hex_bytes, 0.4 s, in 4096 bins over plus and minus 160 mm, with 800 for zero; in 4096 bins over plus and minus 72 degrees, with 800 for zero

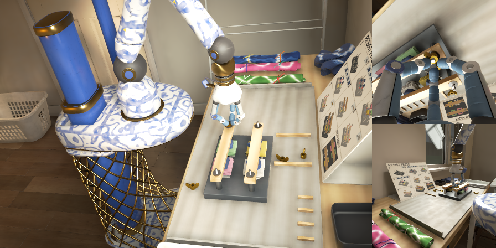R 16 719 971, 0 100 0, 97 0 24, 10, tips 0 -14 142, 12 8 143, -9 5 140. Base. Camera 830, -11 58 81, 98 18 0

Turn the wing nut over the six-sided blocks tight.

7FB7ED8027F57FA919FFF8008FA7876C274A74D94774D751800800800
